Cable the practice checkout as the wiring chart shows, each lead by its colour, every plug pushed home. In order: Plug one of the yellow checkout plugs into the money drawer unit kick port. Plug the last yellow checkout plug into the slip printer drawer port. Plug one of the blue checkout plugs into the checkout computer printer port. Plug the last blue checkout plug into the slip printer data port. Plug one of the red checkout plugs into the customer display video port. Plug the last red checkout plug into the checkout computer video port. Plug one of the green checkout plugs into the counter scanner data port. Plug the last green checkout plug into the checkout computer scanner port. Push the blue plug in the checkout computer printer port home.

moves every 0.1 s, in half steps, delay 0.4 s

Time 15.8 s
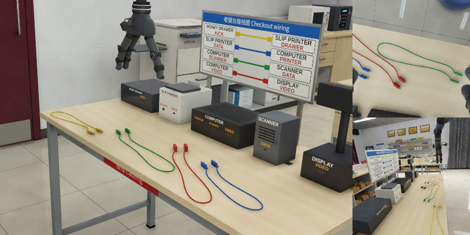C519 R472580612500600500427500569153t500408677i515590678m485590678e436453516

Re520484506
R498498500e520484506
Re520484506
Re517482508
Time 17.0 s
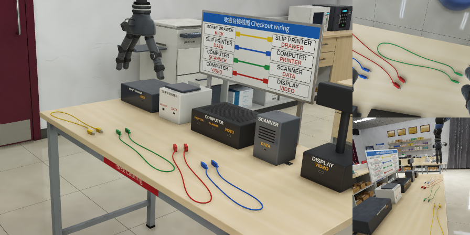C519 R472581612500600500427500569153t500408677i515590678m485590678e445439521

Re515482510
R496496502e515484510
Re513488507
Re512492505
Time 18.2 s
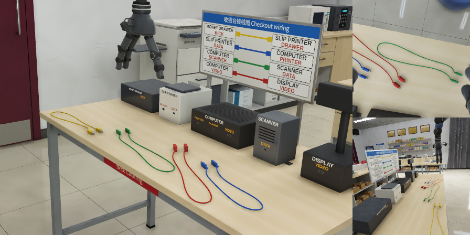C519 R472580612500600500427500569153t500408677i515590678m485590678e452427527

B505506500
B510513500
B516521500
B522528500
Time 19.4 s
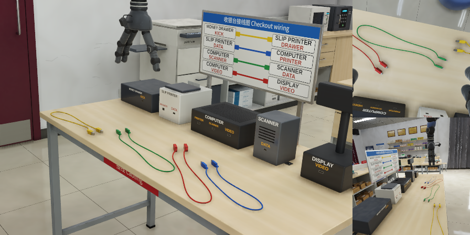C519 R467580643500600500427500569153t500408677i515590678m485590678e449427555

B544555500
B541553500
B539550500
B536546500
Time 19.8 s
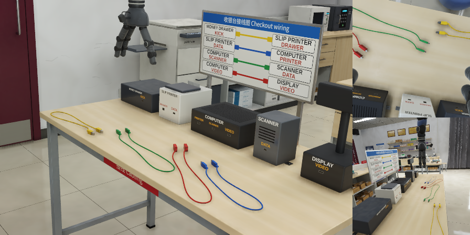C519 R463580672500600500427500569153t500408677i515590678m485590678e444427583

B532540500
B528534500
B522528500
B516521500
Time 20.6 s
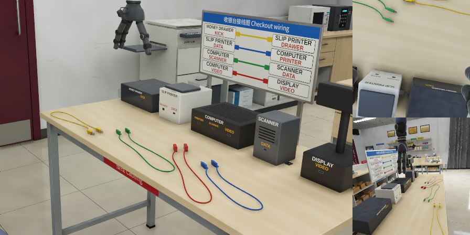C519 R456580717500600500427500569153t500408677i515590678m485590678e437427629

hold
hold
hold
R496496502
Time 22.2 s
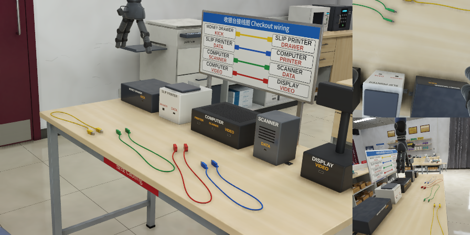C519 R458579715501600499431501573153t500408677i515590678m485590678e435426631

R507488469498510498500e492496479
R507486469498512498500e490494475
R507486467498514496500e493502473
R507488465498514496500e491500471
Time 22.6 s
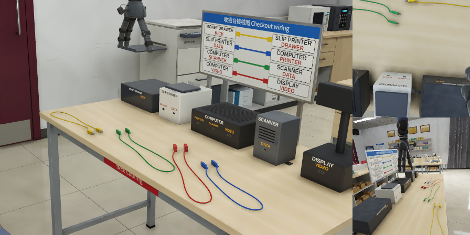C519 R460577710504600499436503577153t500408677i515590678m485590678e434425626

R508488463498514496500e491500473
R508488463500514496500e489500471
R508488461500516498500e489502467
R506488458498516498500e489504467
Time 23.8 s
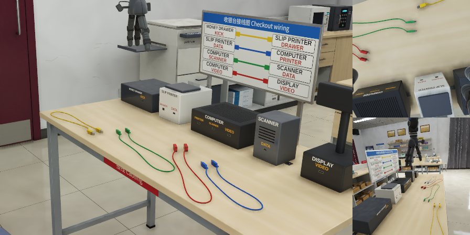C519 R466572685509600497465506594153t500408677i515590678m485590678e425424605

R490500459500520498500
R490502459500518498500
R488504461500518498500
R488506463502520500500e488526461
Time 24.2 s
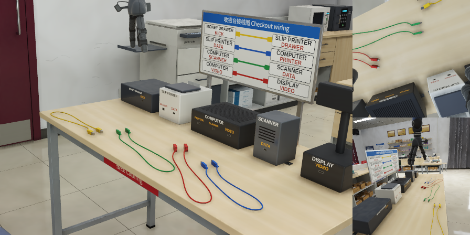C519 R466571676509599496479506598153t500408677i515590678m485590678e421426596

R485508464502520500500e488530461
R485508466500520500500e490530463
R483510470500520500500e490532463
R481512472502518500500e489532467
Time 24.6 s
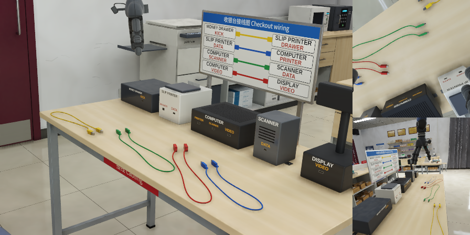C519 R464573667510599496493505600153t500408677i515590678m485590678e417428588

R478514474502518500500e489534467
R478514478502518500500e491536469
R478516480502518502500e493538471
R478516482502518502500e493540471
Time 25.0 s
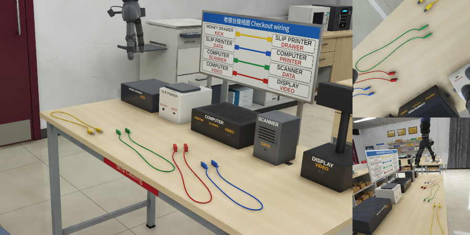C519 R462575660509600496508503600153t500408677i515590678m485590678e414434580

R475518486502516502500e495544473
R475518490502516502500e494540475
R475520491502516502500e496540478
R475518493502516502500e496540480
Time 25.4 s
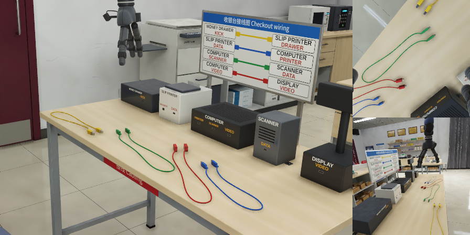C519 R458579655507600497521502598153t500408677i515590678m485590678e412440573

R472518497502514502500e496542480
R472520501502514502500e499542486
R474520503502514502500e499540486
R475520506502514502500e499540486
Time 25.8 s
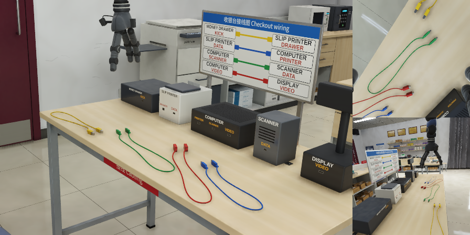C519 R453584653506600498533500594153t500408677i515590678m485590678e410447567

R475518506502512502500e499540488
R473518507502512502500e501536492
R473518511502512502500e503534494
R475516514500512502500e506538497
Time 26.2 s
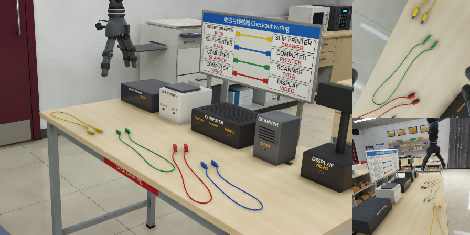C519 R448589653504600499543500591153t500408677i515590678m485590678e409456563

R476516516500510502500e506536497
R476514516502508502500e504532498
R474514516502508502500e504532500
R476512516500508502500e508530503
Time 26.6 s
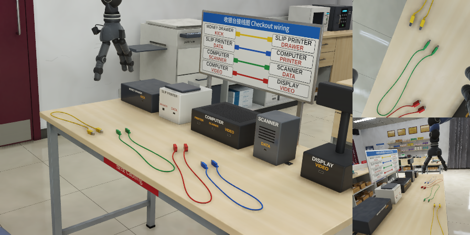C519 R443593655502600500551499586153t500408677i515590678m485590678e409464561

R476512518500508502500e508530503
R478510520502508502500e507526507
R480510518502508502500e506522505
R480510518500506502500e508524503
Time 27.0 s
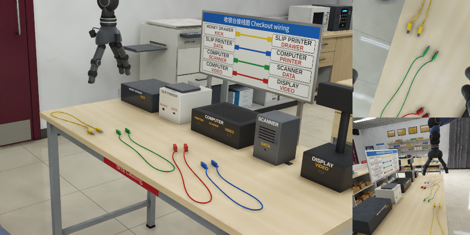C519 R438597658500600501556499583153t500408677i515590678m485590678e411471561

R480508518500506500500e507524507
R482506520500506500500
R482506520500506502500
R484504519500504500500
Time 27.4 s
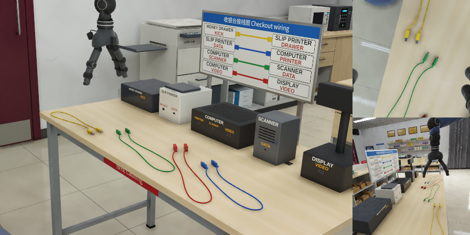C519 R435600662499600501561500579153t500408677i515590678m485590678e413477562

R484504517500504500500
R484502517500504500500
R486502517500504500500
R486502517500504500500
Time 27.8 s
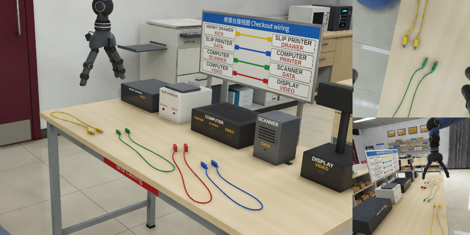C519 R431602666498600501564500576153t500408677i515590678m485590678e415483565

R488500517500504500500
R488500515
R488500515500502498500
R489498513498504498500
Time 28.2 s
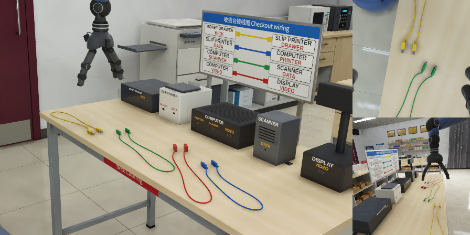C519 R429603670498600501567500575153t500408677i515590678m485590678e417486567

R489498513
R491498511
R491498511500502500500
R493498509
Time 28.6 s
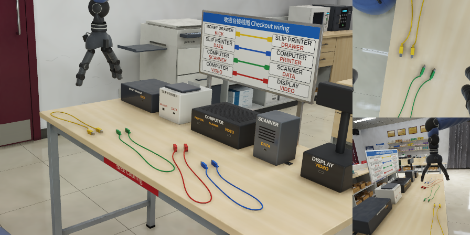C519 R427604673499600501568500573153t500408677i515590678m485590678e419488569

R493498509e504500504
R493498507500502498500e504498504
R493498507e504498502
R493498505e504500502
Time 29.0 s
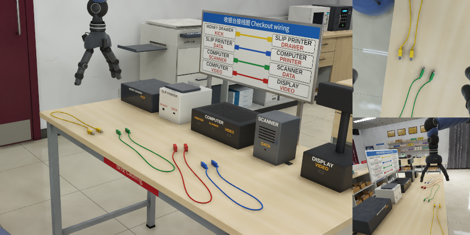C519 R426604675499600501570500572153t500408677i515590678m485590678e421491572

R495496506e504498502
Re502496502
R496496504498502500500
hold
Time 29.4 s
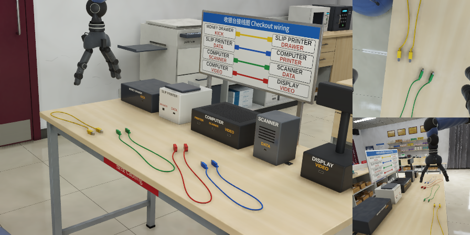C519 R425604677500600501570500571153t500408677i515590678m485590678e422492573

hold
hold
hold
hold
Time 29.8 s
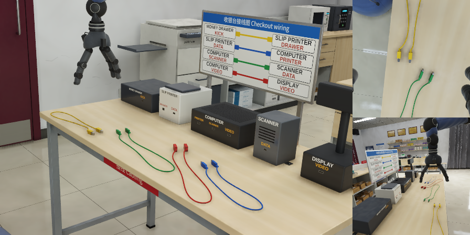C519 R425604678500600500571500571153t500408677i515590678m485590678e423492574

R496496502
R494494503
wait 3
R498526496t500506500i500494500m500494500
R503556492t500512500i500488500m500488500
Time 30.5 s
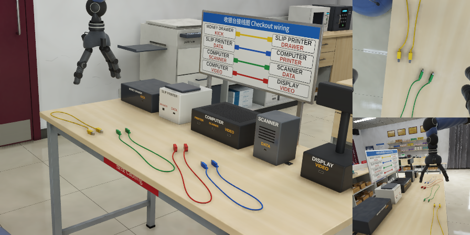C519 R425604678500600500571500571153t500408677i515590678m485590678e424493575

R507580491t500511500i500489500m500489500
R509588491502500498500t500510499i500490499m500490499
R507592489t500507499i500489499m500489499
R507586489t500506500i500489500m500489500
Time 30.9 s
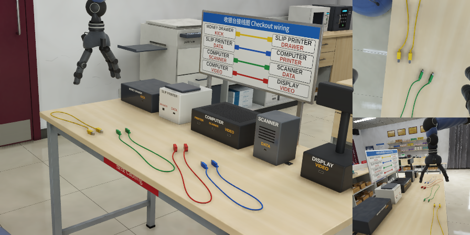C519 R425606678500600500571501571153t500409677i515589678m485589678e424493575

R505572490t500506500i500488500m500488500
R503556492t500507500i500487500m500487500
R500530496t500508500i500488500m500488500
Rt500508500i500488500m500488500
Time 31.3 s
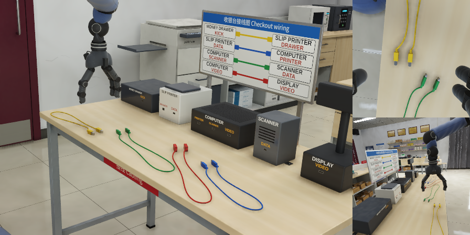C519 R427625676499600500571501571128t500424677i515574678m485574678e425498577

Rt500508500i500488500m500488500
Rt500509500i500488500m500488500
Rt500509500i500488500m500488500
Rt500510500i500488500m500488500
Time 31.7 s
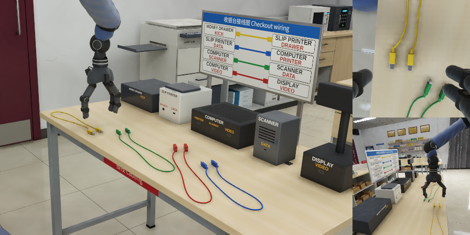C519 R428638674500600500571500571105t500432677i515559678m485559678e425502578

Rt500510500i500488500m500488500
Rt500511500i500488500m500488500
Rt500512500i500488500m500488500
Rt500512500i500488500m500488500
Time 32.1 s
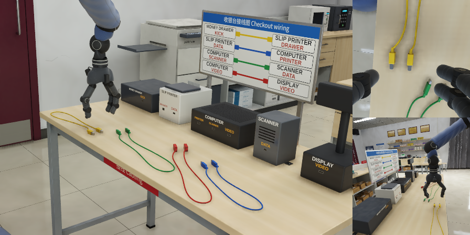C519 R428637674500600500571500571081t500442677i515545678m485545678e425501578

Rt500512500i500495500m500495500
Rt500512500i500495500m500495500
Rt500512500i500496500m500496500
Rt500509500i500499500m500499500
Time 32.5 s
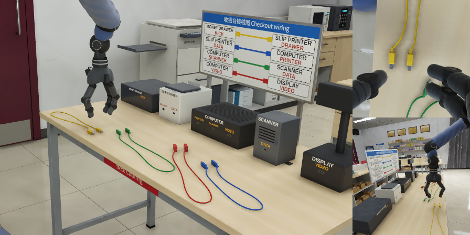C519 R428637674500600500571500571054t500454677i515531678m485531678e425501578

Rt500508498i500492498m500492498
Rt500504500i500499500m500499500
Rt500508497i500494498m500494498
Rt500499501i500502501m500502501
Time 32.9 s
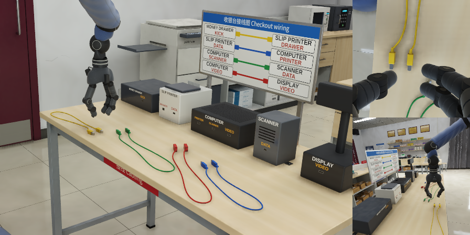C519 R428637674500600500571500571032t500469677i515524678m485524678e425501578

R498504504498500502500t500503501i500498501m500498501
R497524512491500511500
R498540520482502518500t500504500
R500548522478502520500t500506498i500495498m500495498
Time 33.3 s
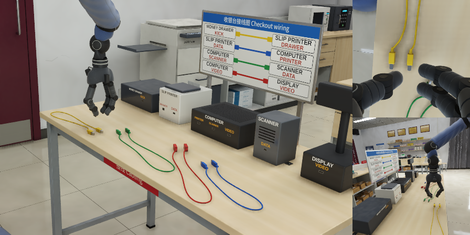C519 R428637674500600500571500571020t500477676i515519677m485519677e425501578

R498546520480502518500t500501500i500499500m500499500e533560578
R497538512487502511500
R496526504494500503500
R494516499498500502500
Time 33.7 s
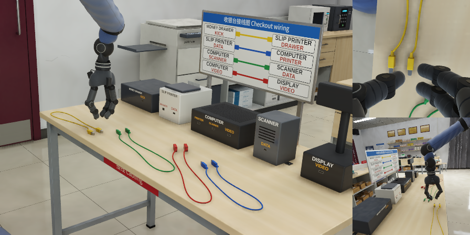C519 R428642676493600494571509570016t500480677i515518678m485518678e429508585

R496508500
R498506500
R498506500
hold
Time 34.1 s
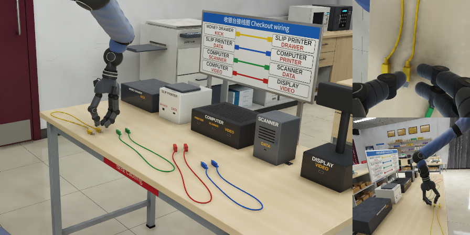C519 R428651678484597485570523568013t500481676i515517678m485517678e433518596

hold
hold
R496502500
R498506500
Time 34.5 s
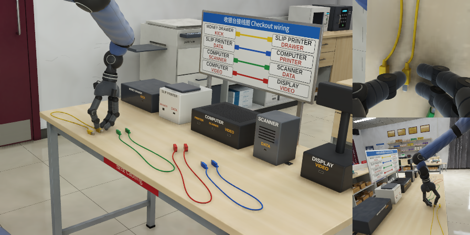C519 R428653678483597484570523568014t500481677i515517678m485517678e433519597

R498506500
Rt500500501
hold
hold
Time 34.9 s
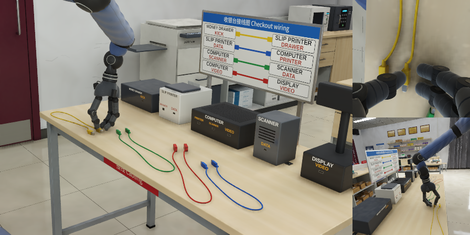C519 R428654678483597484570523568014t500481677i515517678m485517678e433519597

R492504497
R489502493502500496500
R487502491505500494500
R485504490505500494500
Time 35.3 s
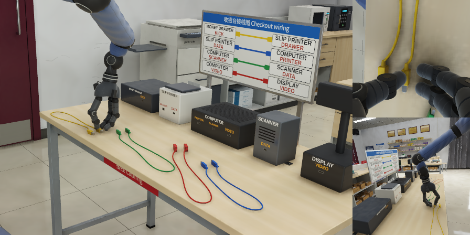C519 R428654678483597484570523568014t500481676i515517678m485517678e433519598

R487504493507500493500
R489504493509500491500
R489504493511500489500
R490502495511500489500
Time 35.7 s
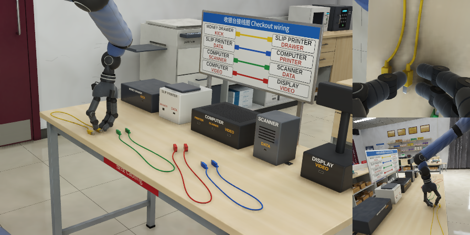C519 R426654677485598485570521568013t500482677i515517678m485517678e433518596

R490502495513500489500
R490500495513500487500t500500499
R490500495513500487500
R494500495511500489500m500501500
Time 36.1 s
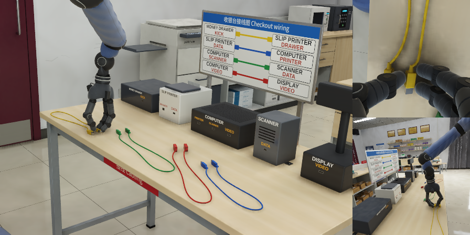C519 R424655676491599491571513569014t500481677i515517678m485517678e431516591

R496500498i500501500
hold
hold
Rt500501501i500497500m500497500
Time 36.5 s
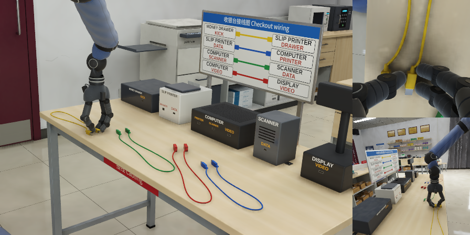C519 R423655675500600499572501570014t500481676i515517678m485517678e428511584

Rt500504501i500495500m500495500
Ri500495500
Rt500499500i500494500m500499500
R498502502502500498500t500504499i500496499m500496499
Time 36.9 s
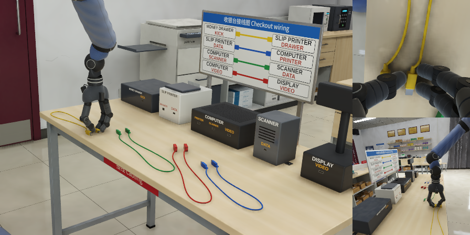C519 R423655674501600501572499570014t500481676i515518678m485518678e427510582

Rt500512495i500490496m500490496
Rt500519492i500486493m500485494
Rt500522491i500484493m500484493
R498500502t500520491
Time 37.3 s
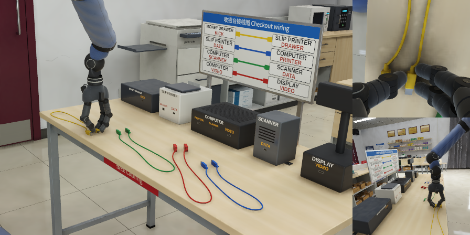C519 R423655674501600501572499570011t500482677i515514679m485516679e427510582

hold
hold
hold
hold
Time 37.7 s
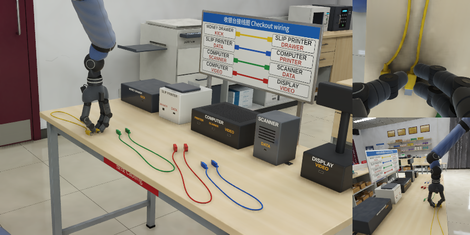C519 R423655674501600501572498570007t500484676i515513678m485514678e426510582

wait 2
R498480502
R498458502500498500500
R499444510500488498500t500514494i500489495m500488495
R502444518500474498500i500490496m500489496
R507454533502466498500
R512466545502464498500t500516493i500488495m500487495
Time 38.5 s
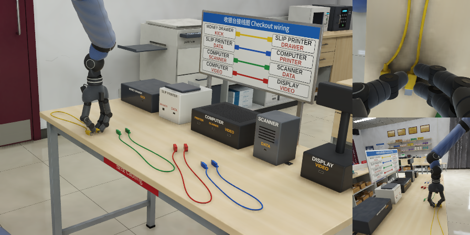C519 R424654675501600502572498570007t500484676i515513678m485514678e426509581

R513478552500464498500t500515494i500489495m500488495
R515486556500464498500t500514495i500489496
R514492558502464498500
R515494556502464498500
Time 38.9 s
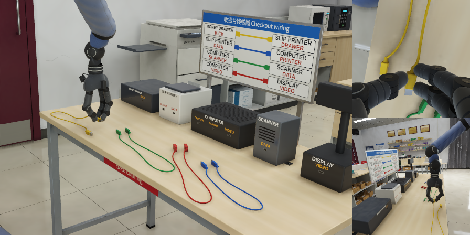C519 R425643679502600503560496580007t500484676i515513678m485514678e426506581

R513498555502464498500e517520534
R515498556502464498500e518516538
R516498558502464498500
R514498558504464498500t500514494
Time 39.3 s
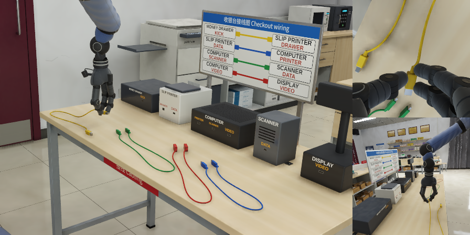C519 R428640690502600505536495593008t500484677i515513678m485514678e430511587

R513498555504464498500
R515496556504464498500
R517498556502464498500
R514500558502464498500
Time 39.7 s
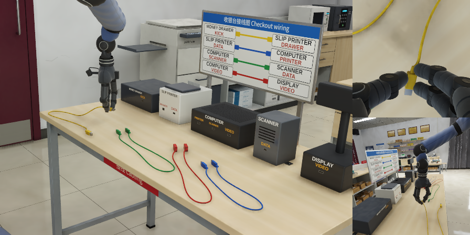C519 R432641702501600507510493599008t500484677i515513678m485514678e434515596

R515500556504464500500
R517498554504464500500
R519500554502464498500t500515493i500488495
R523502552502464498500t500514494i500489495
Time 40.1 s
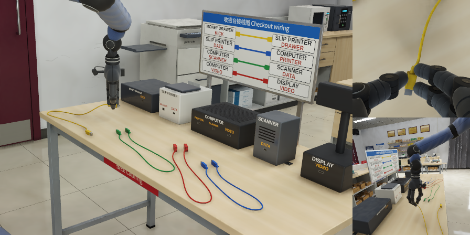C519 R436641714499600510483490598008t500484677i515513678m485514678e437520604

R527502553504464500500
R529504549504464500500t500515494i500488495
R532508545502464500500t500517493i500487495m500486495e513506552
R534510544502466500500t500515494i500488495m500487495
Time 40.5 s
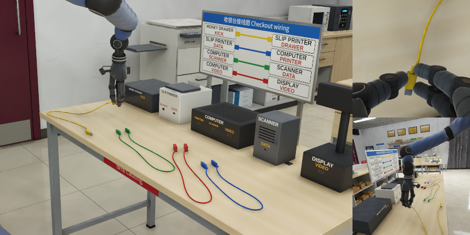C519 R440642726496599511458488590007t500484677i515513678m485514678e439524614

R537508538502476500500t500517493i500487495m500486495
R531508529502486498500t500518492i500485494m500484494
R517502516t500517492i500486494m500485494
R504498504t500514494i500489495m500488495
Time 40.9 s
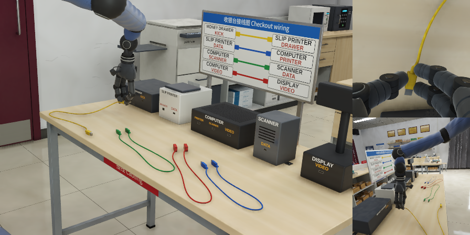C519 R446644737492599512435486575007t500484676i515513678m485514678e442526625

hold
hold
hold
hold
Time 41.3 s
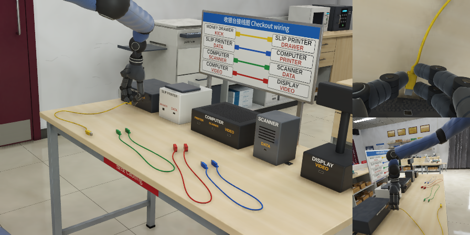C519 R453646743490599512426485566007t500484676i515513678m485514678e443528632

hold
hold
hold
hold
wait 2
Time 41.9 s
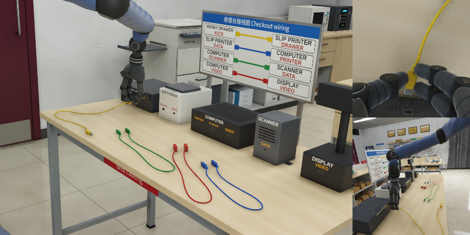C519 R453646743491599512427485566007t500484676i515513678m485514678e443528632

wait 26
R505500515499502494500
R511500529497504490500
R515500532497504488500t500515494m500487495
R514498525499502488500t500514494i500489496m500488495
R509496515
R505496509500500496500
R505496507
